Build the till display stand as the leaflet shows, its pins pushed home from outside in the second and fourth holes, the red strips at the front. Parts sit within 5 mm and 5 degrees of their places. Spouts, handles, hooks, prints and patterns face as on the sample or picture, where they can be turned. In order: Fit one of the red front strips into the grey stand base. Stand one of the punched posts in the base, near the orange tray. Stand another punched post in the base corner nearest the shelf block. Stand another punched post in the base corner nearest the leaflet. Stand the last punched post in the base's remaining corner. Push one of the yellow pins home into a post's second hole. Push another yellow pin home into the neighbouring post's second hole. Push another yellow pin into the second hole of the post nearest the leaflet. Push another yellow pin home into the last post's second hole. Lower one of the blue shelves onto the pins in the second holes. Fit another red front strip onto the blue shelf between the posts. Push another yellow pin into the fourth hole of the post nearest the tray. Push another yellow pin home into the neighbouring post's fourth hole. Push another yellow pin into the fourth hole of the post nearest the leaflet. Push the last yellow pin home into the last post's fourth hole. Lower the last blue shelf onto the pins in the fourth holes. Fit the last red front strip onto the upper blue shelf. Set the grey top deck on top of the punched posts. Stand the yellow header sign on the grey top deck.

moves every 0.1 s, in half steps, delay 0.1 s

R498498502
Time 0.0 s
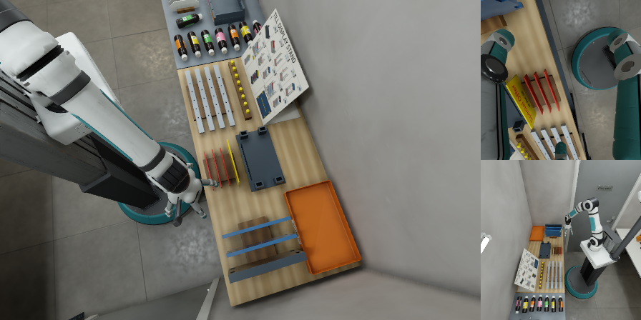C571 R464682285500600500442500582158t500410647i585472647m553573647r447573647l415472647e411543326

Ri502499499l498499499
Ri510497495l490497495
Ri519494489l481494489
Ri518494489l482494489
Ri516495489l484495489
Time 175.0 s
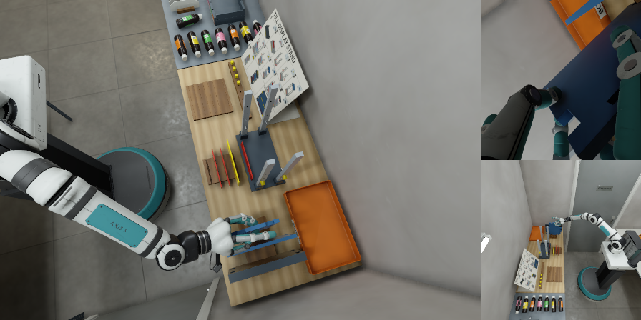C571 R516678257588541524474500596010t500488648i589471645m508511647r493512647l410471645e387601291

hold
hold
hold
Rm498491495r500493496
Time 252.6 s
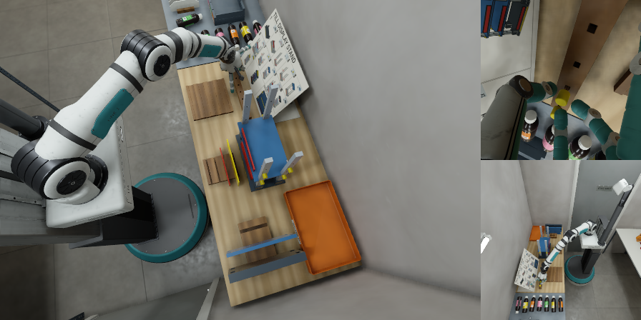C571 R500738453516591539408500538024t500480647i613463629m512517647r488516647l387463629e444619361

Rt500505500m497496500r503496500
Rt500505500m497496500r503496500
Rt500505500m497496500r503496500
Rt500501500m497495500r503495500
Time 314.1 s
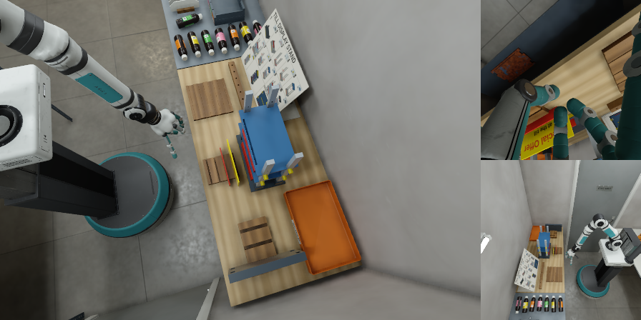C571 R443722356537593510589462524016t500484646i611464631m509513646r490513647l391464633e386568343

B526445501
B528442500
B529441500
B528441501
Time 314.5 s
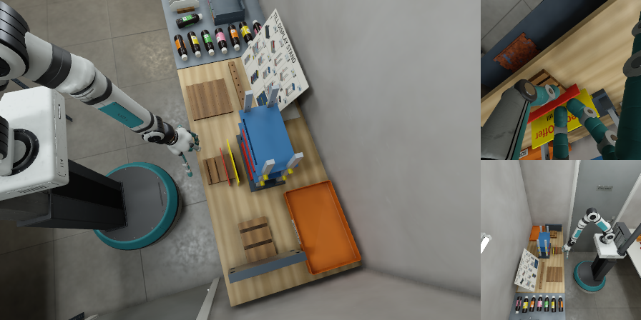C571 R463723333536593510589462525016t500484646i611464631m509513646r490513647l391464633e408568319

B527443501
B525447500
B522453500
B519460500
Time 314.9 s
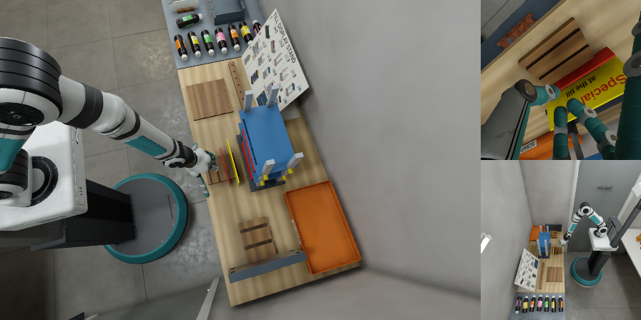C571 R478723316536593510589462525016t500484646i611464631m509513646r490513647l391464633e421568303

B515469500
B511478500
B506488500
hold
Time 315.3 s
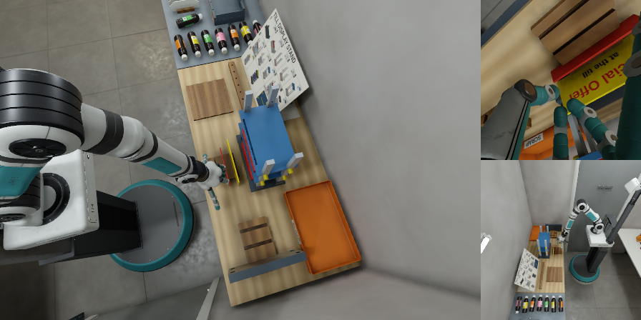C571 R487723305536593510589462525016t500484646i611464631m509513646r490513647l391464633e432568291

hold
hold
hold
hold
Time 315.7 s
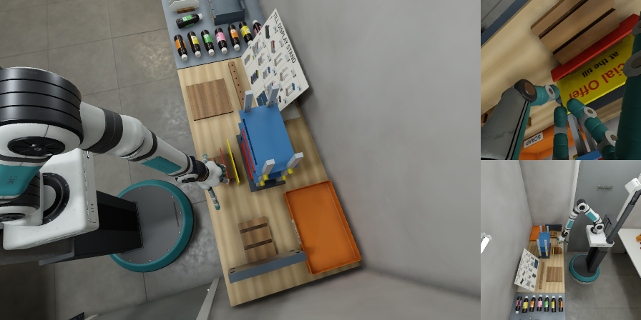C571 R487723306537593510589462525016t500484646i611464631m509513646r490513647l391464633e432568291

hold
hold
hold
R503508514
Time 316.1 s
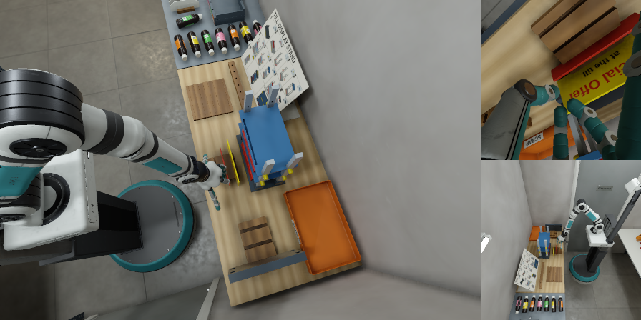C571 R487723306536593510589462525016t500484646i611464631m509513646r490513647l391464633e432568291

R505518531
R505526543
R505528547
R501530549
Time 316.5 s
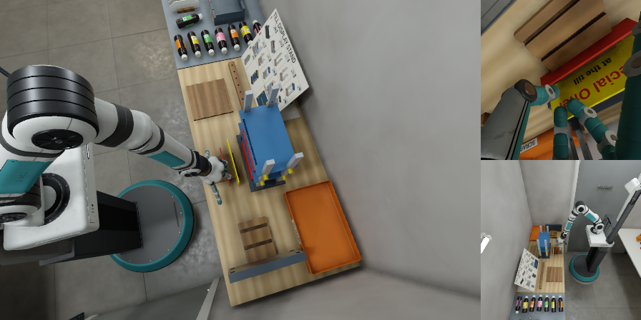C571 R489727313536593510589462525016t500484646i611464631m509513646r490513647l391464633e434572295

R500530547
R500526543
R501520536
R502510521
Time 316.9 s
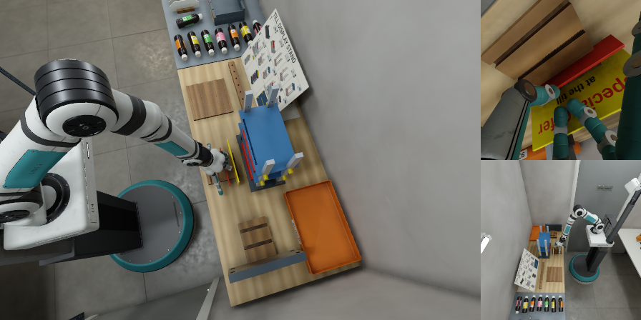C571 R489734324536593510589462525016t500484646i611464631m509513646r490513647l391464633e437579304

hold
hold
hold
hold
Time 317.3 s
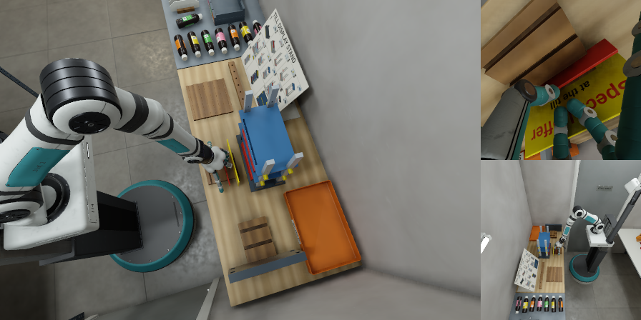C571 R489735325536593510589462525016t500484646i611464631m509513646r490513647l391464633e437580305

R499504498
R501514497502500499500
R504526498
R504532498t500501500i502499498m499499500r501499500
R501526497t500505500m497497500r503496500
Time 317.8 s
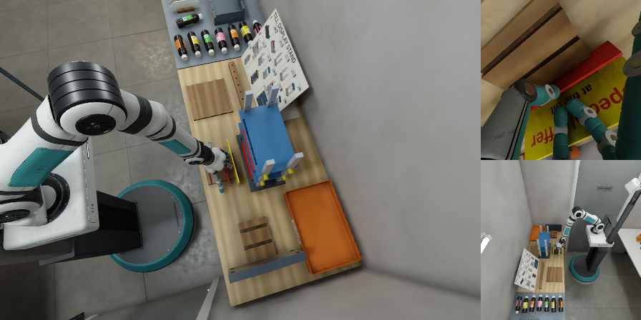C571 R490739325537592511589462525016t500484646i611464631m509513646r490513647l391464633e440584306

R499512498m497496500
Rt500505500i501500499m497496500r503496500
R499500498t500505500m497496500r503496500
Rt500501500m497496500r504495500
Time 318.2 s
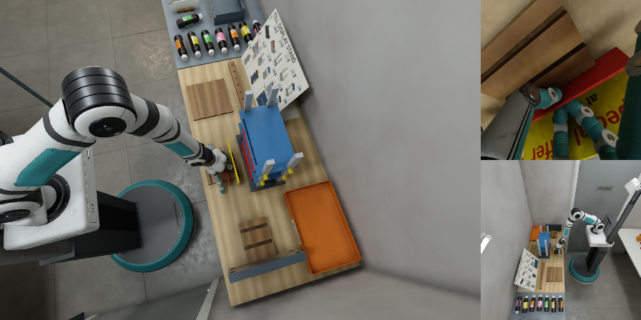C571 R490742325537592511589462524008t500488647i612463630m507510647r492510647l391464633e441586306

Rt500505497m497496497r504496497
R499498498t500515490i499500501m491488490r509488490l499500499
R499494498t500524482i496501503m486482483r514482483l502501502
R499474498t500526480i493502505m485480482r515480481l504502504
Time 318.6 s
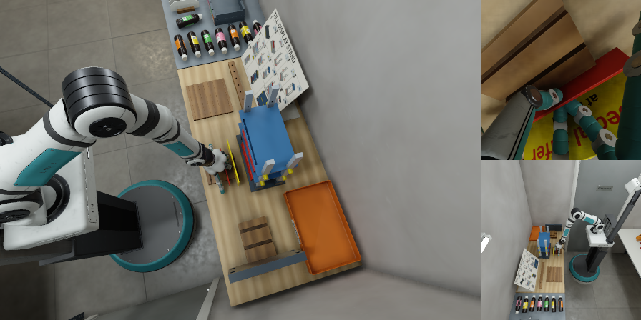C571 R490742325537592511589462524004t500490646i611464631m506508647r494507647l391465633e441586306

R499454498i494502505r515481482l505502504
R499454498i494502505l505502504
R498468496i494502504r514482483l504501503
R498484496i494502504m486482484l504501503
